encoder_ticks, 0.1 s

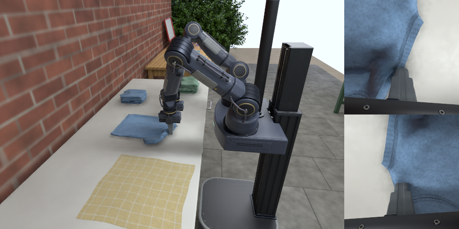R joints -9 51 10 110 -49 33 -30, 411 -62 817, 0 6 -100, 100 0 0, 0. L joints -4 52 16 111 -55 36 -26, 408 66 815, 0 -5 -100, -100 1 0, 0. Torso joints 530. Base. Camera 212 1088 1457, 16 -88 -46, -99 -17 -3
1950,2633,2166,3302,1493,2427,1709,0,2005,2642,2228,3308,1420,2460,1752,0,530,0,0,2048

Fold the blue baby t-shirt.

1949,2634,2164,3302,1492,2424,1711,3,2004,2645,2224,3307,1417,2457,1755,4,530,0,0,2048
